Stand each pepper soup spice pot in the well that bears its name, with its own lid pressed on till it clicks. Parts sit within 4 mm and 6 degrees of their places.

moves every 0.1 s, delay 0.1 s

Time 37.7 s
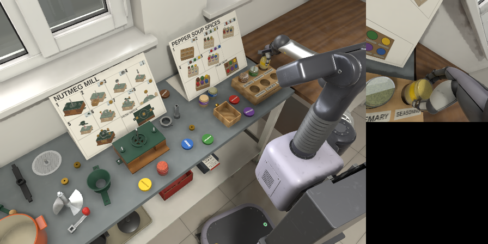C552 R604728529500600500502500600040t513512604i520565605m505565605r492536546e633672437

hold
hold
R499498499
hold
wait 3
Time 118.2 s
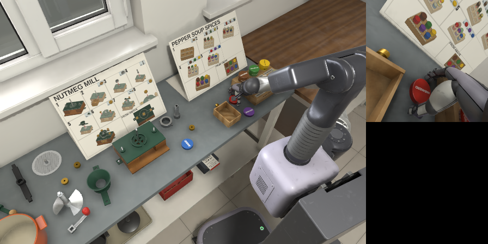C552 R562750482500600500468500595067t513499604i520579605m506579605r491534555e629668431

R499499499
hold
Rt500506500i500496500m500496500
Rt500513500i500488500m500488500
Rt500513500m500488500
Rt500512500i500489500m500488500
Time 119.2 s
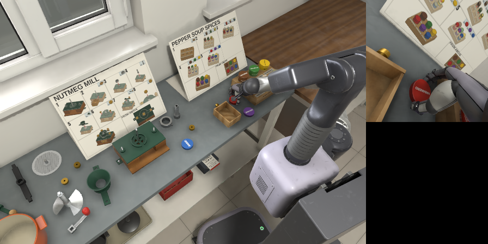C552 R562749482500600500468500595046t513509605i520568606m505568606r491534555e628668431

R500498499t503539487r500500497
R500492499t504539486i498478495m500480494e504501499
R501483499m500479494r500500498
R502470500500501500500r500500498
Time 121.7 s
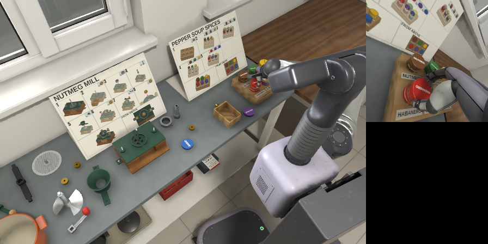C552 R586729490500600500502500600044t513512604i520568605m505568605r491536547e643662423

R499506499
R499506499
R499506499
R500507499
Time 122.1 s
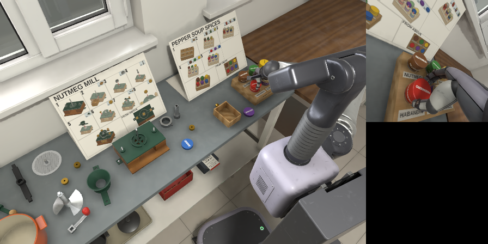C552 R586731490500600500502500600044t512512604i520568605m505568605r491536547e643662424

R500509499
R500511499
R500513499
R500514499
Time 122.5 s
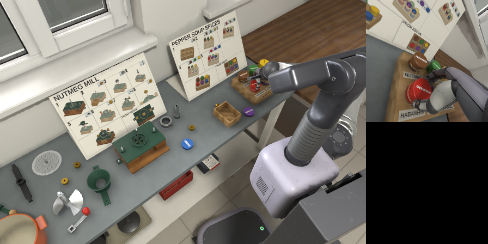C552 R586732490499600501502499600044t512511604i520568605m505568605r491536547e643662424

R500516499
R499501501500500500500
R499500500499500499500
hold
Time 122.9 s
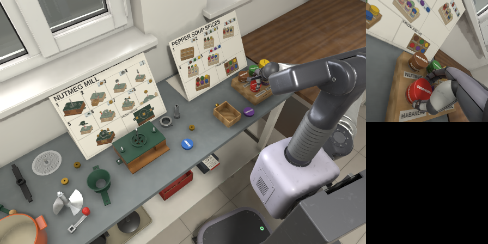C552 R586732490499600501503499600043t511511604i520567605m505567605r491536547e643662424

hold
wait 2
R500500498t504536490i498482497m500483495r500501499
R500498498499500500500t502517497i499492499m500492498r500501500
Rt500499500i500501500m500500501r500499500
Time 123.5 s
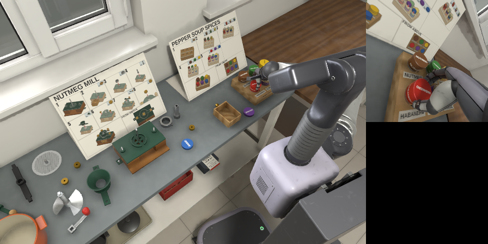C552 R586732490500600501503499600044t511511604i520568605m505567605r491536547e643662424

R500497498t500498500i500502500m500502500r500499501
R499492498t500498500i500503500m500503500
R498486496500499500500t500497500i500504500m500504500
R495483487500496500500t500490499i500509500m500509500r500499502
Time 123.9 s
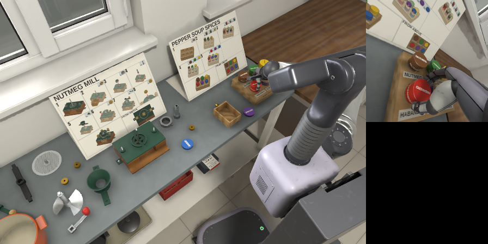C552 R586730490500600500503500600050t511508604i520570605m505570605r491535548e643661423

R492483477500493500500t501490500i500510500m500510500r500499505
R489490464500488500500t501493500i500506500m500506500r500498505
R485498456500484500500t501498500r500499505
R484508451500481500500
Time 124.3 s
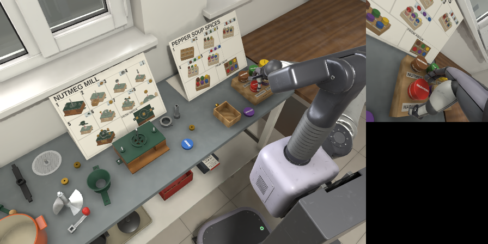C552 R583726482500600500493500600069t512498604i520580605m505579605r492534552e648661419

R483515451500481500500t500501500r500500502
R486523458500485500500
R489529468499489500500
R493528481499493500500
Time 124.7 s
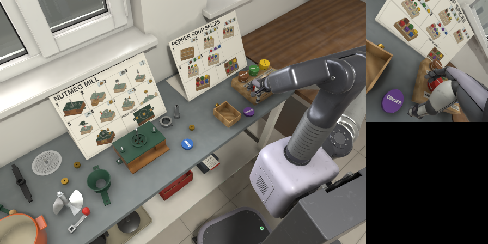C552 R578731466500600501472499596068t512499604i520579605m505579605r492533555e651663417

R496523490r500500501
R498513496
R499506498
hold
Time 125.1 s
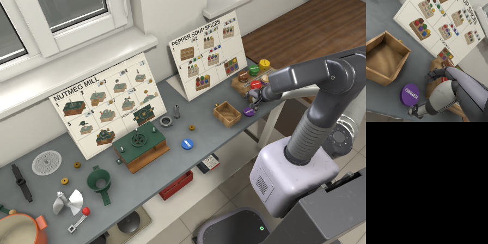C552 R577739462500600500468500595067t512499604i520579605m505579605r492533556e650665418

hold
hold
R500506500
R500514500e499507502
R500521500
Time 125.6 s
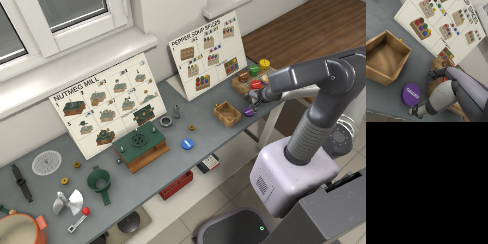C552 R577740462500600500468500595067t512499604i520579605m505579605r492533556e650665419

R500523500
R499520499
R499515499
R499508499
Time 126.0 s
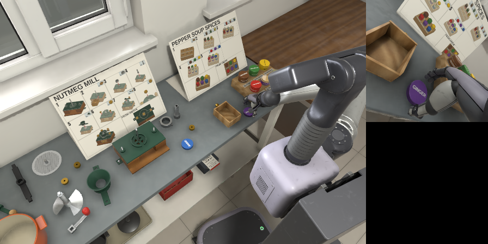C552 R577748462500600499468501595067t512499604i520579605m505579605r492533556e648668420

hold
hold
hold
Rt500506500i500495500m500496500
Rt500513500i500487500m500488500
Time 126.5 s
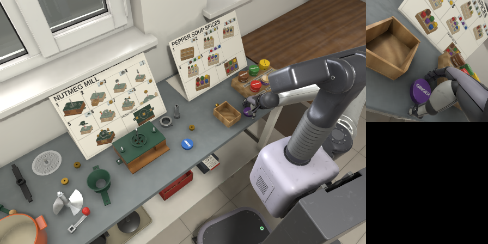C552 R577749462500600500468500595067t512499604i520579605m505579605r492533556e647668421

Rt500513500i500487500m500488500
Rt500512500i500488500m500488500
Rt501500500i500495500m500494500
Rt501515499i499494500m500495499r500501499
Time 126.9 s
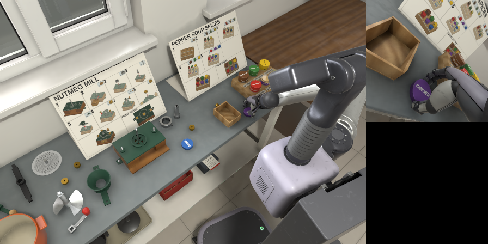C552 R577749462500600500468500595047t512508604i521567605m505568606r492533556e647668421

Rt503531493i498488498m500489496r500500497
Rt504542487i498483497m499484495
R500498500i498482496m499483494r500500498
R500491500t503540486i498478495m500479494r500500498
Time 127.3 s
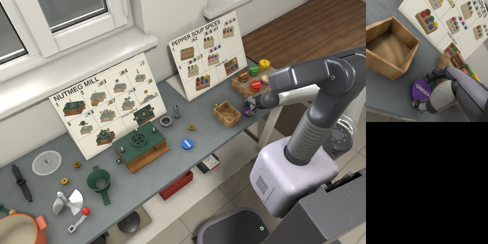C552 R577749462500600500468500595044t513511604i520568606m505568605r492533553e648668421

R500481500r500500498
R501466503r500500498
R504453508500502500500
R510445517500504500500r500500498
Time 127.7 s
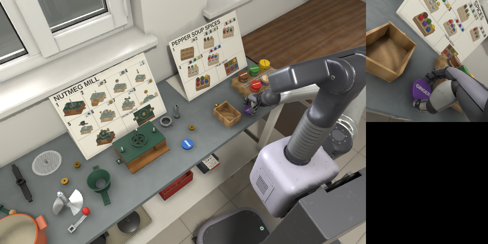C552 R577742463500600500468500595043t512512604i521567605m505568605r492534551e650665418

R516445526500506500500
R524455538500510500500
R529467548500513500500t505539486r500501498e501494498
R533481555500515499500e494497505
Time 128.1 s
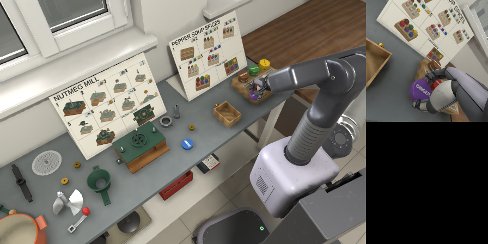C552 R584724473499600500477500597043t511512604i521567605m505568605r492534549e653661415

R534492558500516499500
R533502555500515499500
R530507550501514500500t506539486r500501499
R523512537501510500500
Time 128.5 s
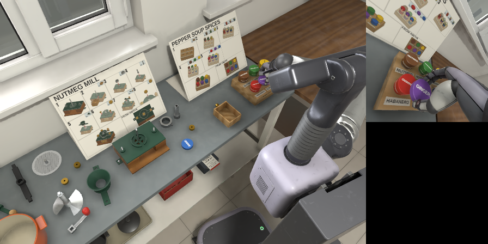C552 R595722493500600499495501600043t511512604i521567605m505568605r491535548e649660419

R515514524501506500500
R507511511
hold
hold
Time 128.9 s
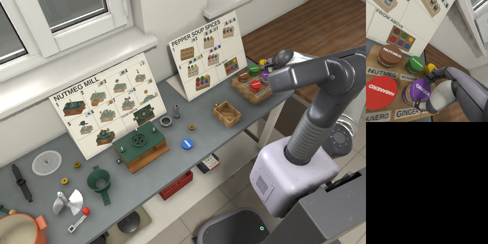C552 R601726501500600499502501600043t513511605i521567605m505568605r491536547e646661421

hold
R499500499
R499502499
R499504500
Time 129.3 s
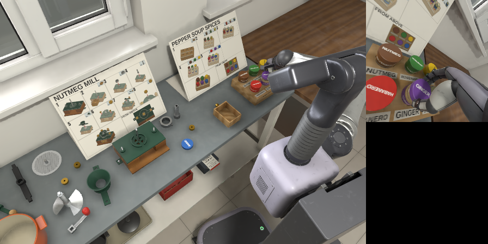C552 R601727501500600500502500600043t513511605i521567605m505568605r491536547e646661421

R499505500
R499505500
R500505499
R500506499
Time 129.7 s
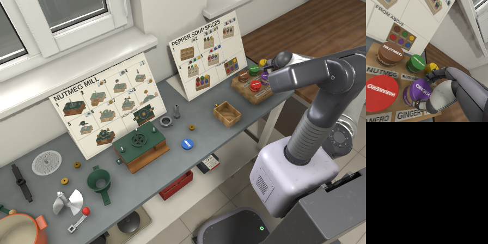C552 R601729502500600500502500600043t513511605i521567605m505568605r491536547e645662422

R500506499
R500506499
R499506499
R499506499
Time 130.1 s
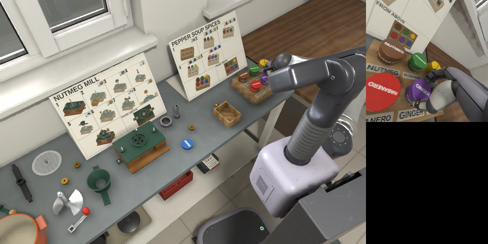C552 R601731502500600500502500600043t513511605i521567605m505568605r491536547e645662422

R499507499
R500509499
R500511499
R500513499
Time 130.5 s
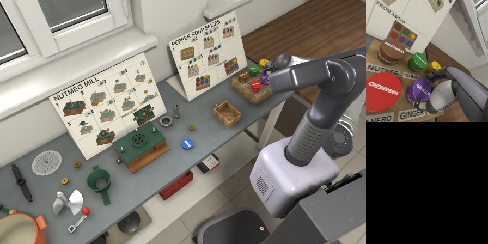C552 R601731502499600501502499600043t513511604i521567605m505568605r491536547e645662422

R500515499
R500517499
R499501502500500500500
R500500500499500499500
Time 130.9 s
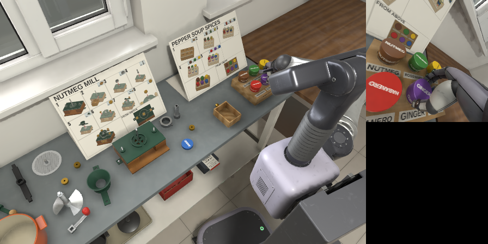C552 R601732502499600501502499600043t513511604i521567605m505567605r491536547e645663422

hold
R499502499
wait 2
R499501498t503537489i497482496m499482495r500501500
R499499498t501518497i499492499m500492498
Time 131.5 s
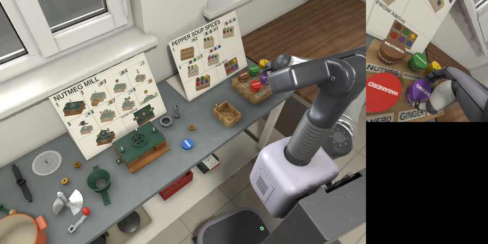C552 R601731502500600501502499600043t513511604i521567605m505567605r491536547e645662422

Rt500499500i500501500m501500500r500499500
R499497498t500498500i500501500m501502500r500499500
R498491497t500497500i500503500m500502500
R494485495t500497500i500504500m500503500
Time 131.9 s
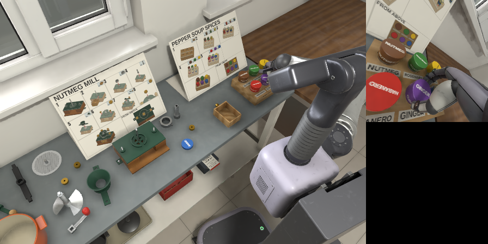C552 R600731501500600500502500600049t513508604i521569605m505570605r491535547e645662422

R484480486500498500500t500491499i500509500m500509500r500499503
R473479476500496500500t500490499i499510500m500512500r500499504
R462483466500493500500t500493500i499507500m500507500r500500506
R455489460500492500500t500498500m500502500r500499505
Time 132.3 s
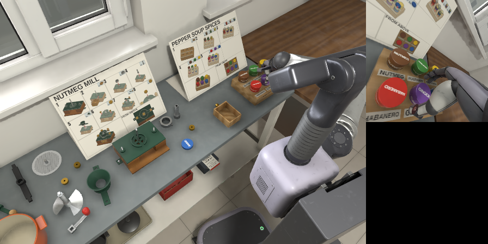C552 R593724495500600500498500600068t513499604i521579605m505580605r492534551e646659421

R451495457499491500500i499500500r500499504
R450498456499491500500e489497507
R450499456500490500500r500500502
R450499456500489500500
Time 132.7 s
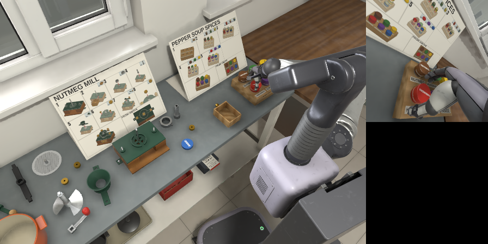C552 R576723480500600500487500599067t513499604i520579605m505579605r492533555e643658423

R450499456500489500500
R450499456500489500500
R449500456500489500500e470494514
R450500456499488500500e468495513
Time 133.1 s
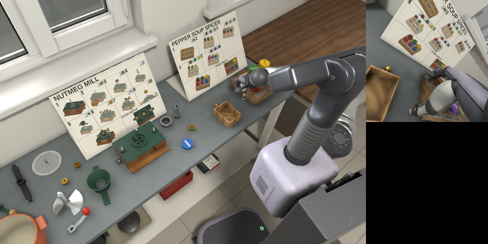C552 R558723465500600501474500597067t513499604i520579605m505579605r492534556e635655427

R449500456499488500500e465495513
R450500455500488500500e461496512
R450499455500488500500e458496511
R450499455500488500500
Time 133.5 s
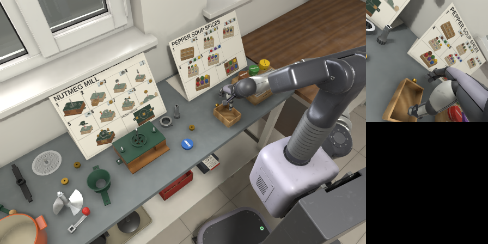C552 R541723450500600500461500592067t513499604i520579605m505579605r492534556e621653431

R450499456500489500500
R450500456500489501500
R450501456500489501500e449501501
R450504456500490500500e448505499
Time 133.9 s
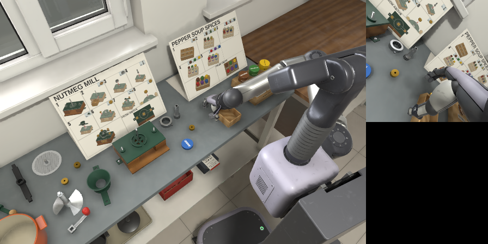C552 R523723435500600500449500586067t513499604i520579605m505579605r492534556e604652433

R451510457500491500500
R453517459500491500500
R462528465500493501500
R471534473500495501500
